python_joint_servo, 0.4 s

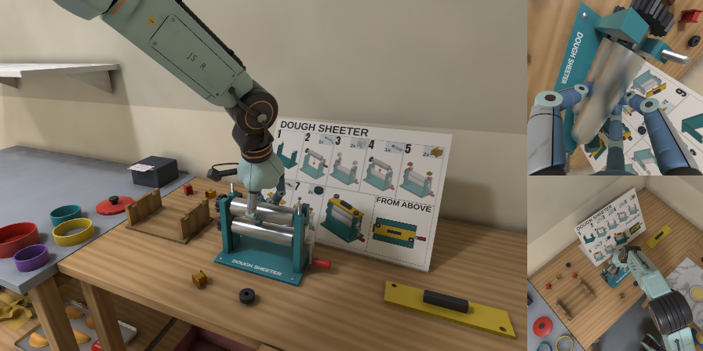R joints 31 31 91 27 35 -41, 536 -276 125, 35 0 -94, 92 -15 35, 21, tips 0 -41 147, 6 5 146, -4 4 147. Torso joints 243. Base. Camera -35 -432 448, 89 25 -39, 26 -96 -2
arm.servo_j([0.539, 0.538, 1.594, 0.469, 0.602, -0.721])
arm.gripper.move(0.021)
arm.move_thumb(0.000, -0.041, 0.147)
arm.move_index(0.006, 0.005, 0.146)
arm.move_middle(-0.004, 0.004, 0.147)
torso.move(0.243)
base.move(0.000, 0.000, 0.000)

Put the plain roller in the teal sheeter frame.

arm.servo_j([0.539, 0.548, 1.597, 0.477, 0.591, -0.731])
arm.gripper.move(0.026)
arm.move_thumb(0.000, -0.016, 0.139)
arm.move_index(-0.019, -0.011, 0.125)
arm.move_middle(0.021, -0.013, 0.125)
